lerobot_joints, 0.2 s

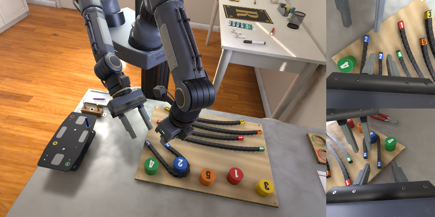R joints -52 96 11 38 31 16 115, 406 507 45, 11 83 -54, 99 -12 0, 50. L joints 30 43 -41 70 25 71 19, 366 584 46, -1 -24 -97, -100 5 0, 27. Torso joints 498. Camera 682 815 568, -54 -45 -71, -70 71 8
{"right_j1.pos": -51.6, "right_j2.pos": 95.7, "right_j3.pos": 11.1, "right_j4.pos": 38.1, "right_j5.pos": 30.8, "right_j6.pos": 15.9, "right_j7.pos": 115.4, "right_grip.pos": 46, "left_j1.pos": 29.6, "left_j2.pos": 43.1, "left_j3.pos": -41.5, "left_j4.pos": 70.4, "left_j5.pos": 24.8, "left_j6.pos": 70.6, "left_j7.pos": 18.6, "left_grip.pos": 25, "t1.pos": 497.9}

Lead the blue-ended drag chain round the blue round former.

{"right_j1.pos": -47.1, "right_j2.pos": 87.9, "right_j3.pos": 14.8, "right_j4.pos": 50.3, "right_j5.pos": 30.7, "right_j6.pos": 12.4, "right_j7.pos": 110.8, "right_grip.pos": 82, "left_j1.pos": 27.3, "left_j2.pos": 40.0, "left_j3.pos": -44.0, "left_j4.pos": 69.0, "left_j5.pos": 23.9, "left_j6.pos": 75.4, "left_j7.pos": 19.6, "left_grip.pos": 61, "t1.pos": 499.2}
